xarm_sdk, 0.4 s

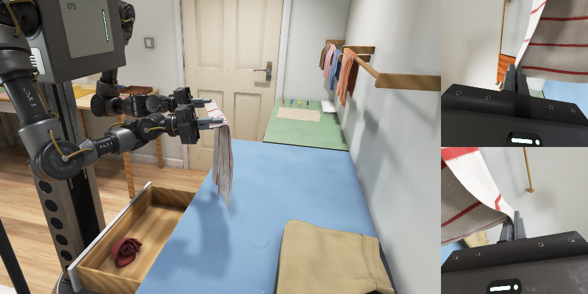R 584 -82 1129, 99 7 13, -13 -6 99, 2. L 484 119 1124, 99 -5 13, 13 5 -99, 2. Base. Camera 796 -821 1410, -25 87 -42, 96 27 0
right.set_servo_cartesian([583.9, -82.5, 1129.0, 82.3, -2.7, 94.6])
right.set_gripper_position(17)
left.set_servo_cartesian([484.2, 119.0, 1124.4, -82.8, 3.4, -92.8])
left.set_gripper_position(15)
base.move(0.0, 0.0, 0.0)

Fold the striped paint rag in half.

right.set_servo_cartesian([583.9, -82.7, 1128.8, 82.3, -2.7, 94.6])
right.set_gripper_position(39)
left.set_servo_cartesian([484.1, 118.7, 1124.4, -82.7, 3.4, -92.8])
left.set_gripper_position(0)
base.move(-0.1, 0.0, 0.0)
